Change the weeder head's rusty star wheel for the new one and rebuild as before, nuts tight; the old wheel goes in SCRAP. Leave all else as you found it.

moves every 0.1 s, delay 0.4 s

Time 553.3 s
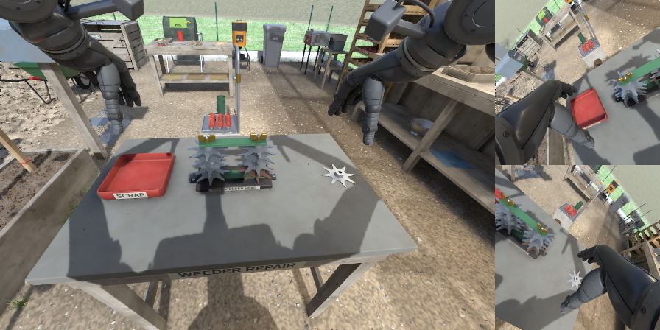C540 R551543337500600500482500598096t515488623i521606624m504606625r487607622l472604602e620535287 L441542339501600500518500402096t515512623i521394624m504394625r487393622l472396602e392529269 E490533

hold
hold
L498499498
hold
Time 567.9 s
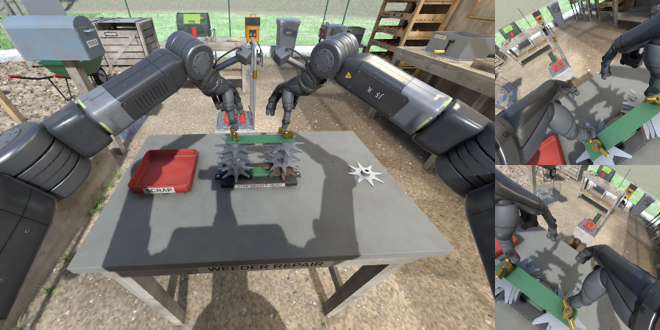C541 R520567379475597494477500597078t507502624i524595626m507595625r490540566l479539559e588543302 L489567379526597497488500401078t522499625i524406626m506405625r490459566l479461560e421544301 E497534

R521499500t499491499 L517499488t499509499
R519499508t496492499 L520499496t502509499
R515499515t494494499 L521498502t504508499
R508499518t493496499 L517498509t506505500
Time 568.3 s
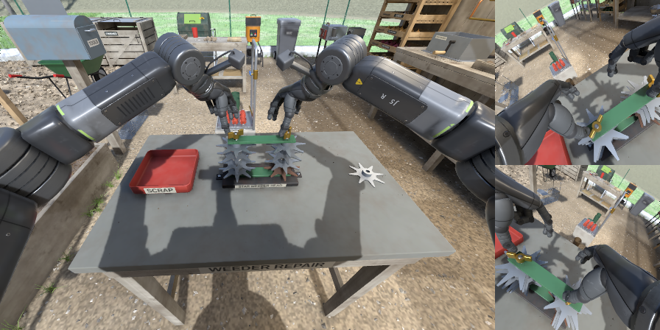C541 R522567372475597494478500597074t520506625i524595626m507595625r490540566l479539559e595543298 L487567373526597497488500401074t512494625i524406626m506405625r490459566l479461560e416545299 E497534

R500500520t492500499 L513498515t507502500
R492500518t492503500 L505499519t508499501
R484499514t494506500 L498499519t507496501
R480499506t497506501 L489499517t505494501
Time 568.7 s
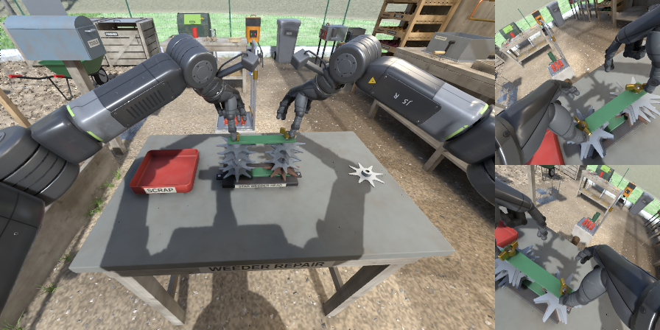C541 R528567374475597494478500598083t522497624i524595626m507595625r490540566l479539559e597543297 L493567370526597497488500401081t508502624i524406626m506405625r490459566l479461560e419545300 E497534

R478499498t500507501 L483498512t502492501
R480499490t503506501 L479498505t499492501
R483498483t505506501 L477499497t497493501
R490498479t508504501 L480500490t495494501e481501496
